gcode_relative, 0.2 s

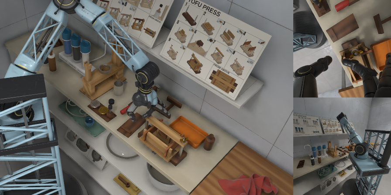R -43 -576 176, -1 0 -100, 5 -100 -1, 30, tips 0 -43 176, 30 125 157, 0 10 169, -30 125 157. Camera -1098 -151 1422, 66 -27 -70, -30 -95 9

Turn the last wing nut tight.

G91 G1 X-1.9 Y-2.3 Z3.0 A0.0 B0.0 C0.0 S24.0
M100 (middle) 0.0 15.3 6.8
